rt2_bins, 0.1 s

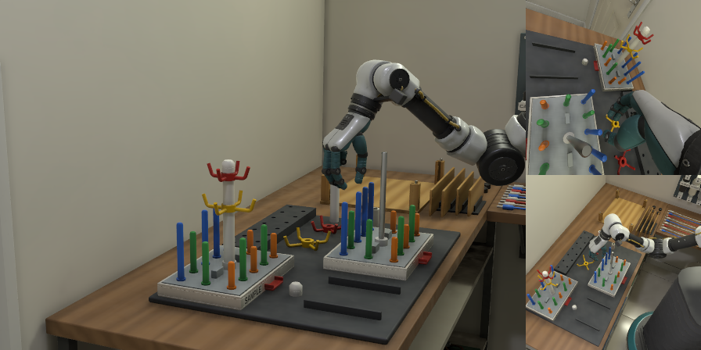R 499 -326 175, -16 -4 -99, 95 27 -17, 25, tips 16 28 124, 23 67 125, 6 67 126, -10 40 66, -21 39 60. Base. Camera 925 1207 541, -15 -96 -22, -99 16 0

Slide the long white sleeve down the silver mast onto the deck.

0 127 119 129 131 128 126 188 128 128 128 128 128 128 128 128 128 128 128 128 128 128 128 128 128 128
